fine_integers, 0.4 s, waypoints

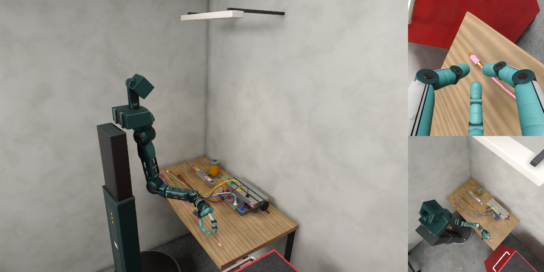R 214 -486 913, -10 -75 -65, 8 64 -76, 23, tips 0 -19 153, 17 10 152, -17 10 152. Base. Camera -559 -1320 1940, 59 71 -37, 77 -64 2
21402,-48588,91273,-1849,-27957,12919,2259,0,-1944,15295,1699,981,15231,-1709,986,15233,0,0,0

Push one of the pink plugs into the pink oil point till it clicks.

21447,-49031,90438,-1767,-27974,12976,2231,0,-1931,15261,1767,1007,15277,-1722,1010,15248,1,0,0
